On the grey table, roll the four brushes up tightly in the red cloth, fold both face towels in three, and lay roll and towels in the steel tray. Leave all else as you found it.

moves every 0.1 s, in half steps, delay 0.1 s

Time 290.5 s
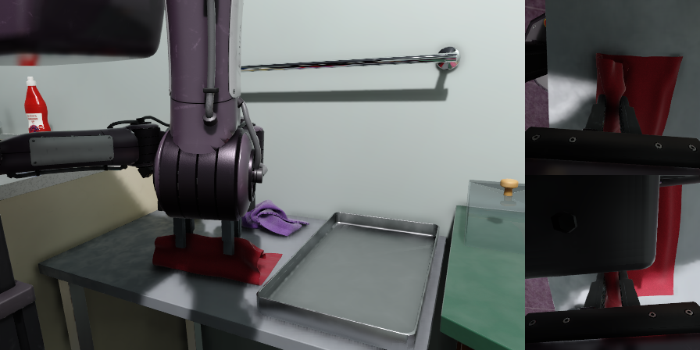C514 R483587431496599490538510592018e486525348 L457587442496599490538510592018e390525390

hold
R500498498
hold
hold
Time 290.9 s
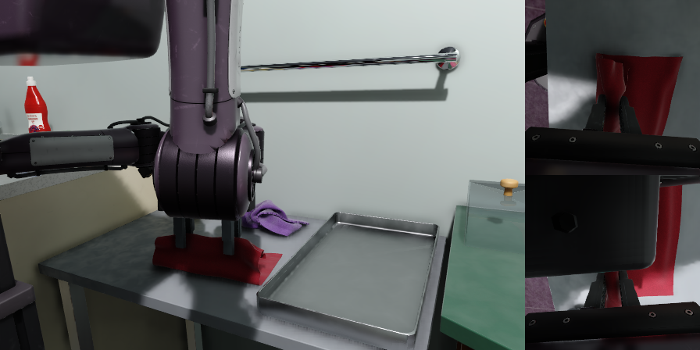C514 R483587431496599490538510592018e486525348 L457587442496599490538511592018e390525390

hold
hold
R500502502498500500500 L500502502496502501500
R501506506495500503500 L501506506494502501500
R504510507493500504500 L502510508494500501500
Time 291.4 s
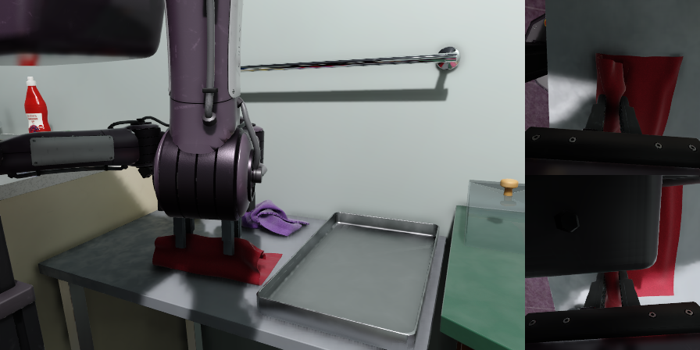C514 R483587431496599490538511592018e486525348 L457587442495599489538512592018e391525391

R504510507494500501500 L502510508494500501500
R503508505494500501500 L502508508495500503500
R503508505495500503500 L501510506495500503500
R503510505495500503500 L501510506495500503500
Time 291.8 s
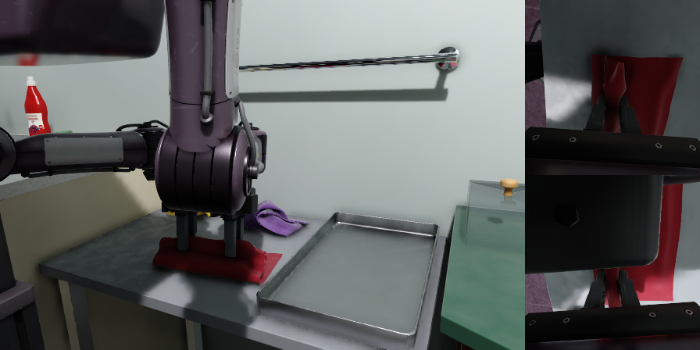C514 R484589433494599484538517591018e485525353 L458589444494599484538517591017e395525392

R503510505494500501500 L501508506494500501500
R503510505496500501500 L501508504494500501500
R503508505498500500500 L501508504
R503508503498500500500 L501508504
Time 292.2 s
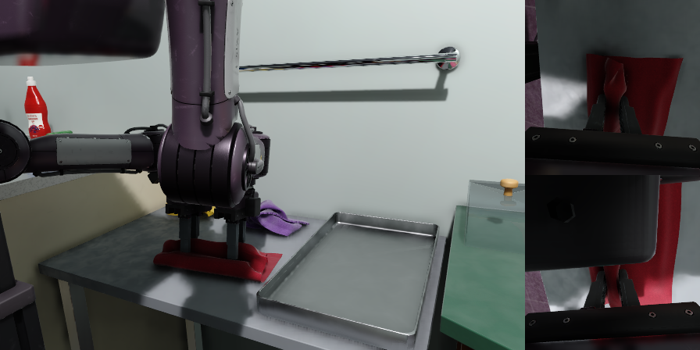C514 R484592435492598480537521590018e485525357 L458592445493598480537522590017e399525394

R502510502 L500510502498502502500
R502508500 L500508500
R500506500500500500500 L500504500500500500500
R500504498 L498504498
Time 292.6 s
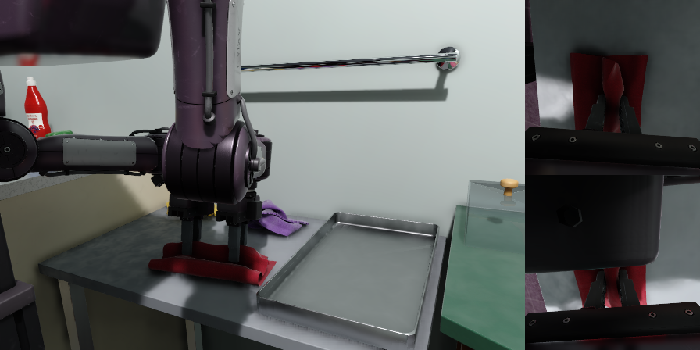C514 R485593436491597479537522590018e486524359 L459593446491597479538523590017e400525396

R500502498 L498504498
R500502498
hold
hold
